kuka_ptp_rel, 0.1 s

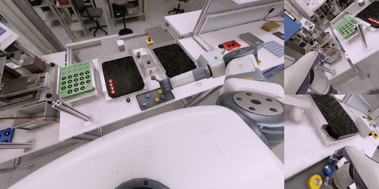R joints 64 61 -113 115 -155 82 -41, 406 -361 876, 1 0 -100, 50 -87 0, 37, tips 15 21 125, 24 73 125, 6 73 125, -10 40 66, -21 39 59. L joints 136 15 72 132 73 95 31, 163 495 1257, 0 0 -100, -100 0 0, 96, tips 15 12 123, 21 -106 124, 4 -106 125, -13 -107 122, -28 -104 102. Torso joints 845. Base. Head -23 62. Camera 109 -25 1538, 44 -19 -88, -39 -92 0

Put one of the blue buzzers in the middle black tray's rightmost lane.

R: GRIP(26.4)
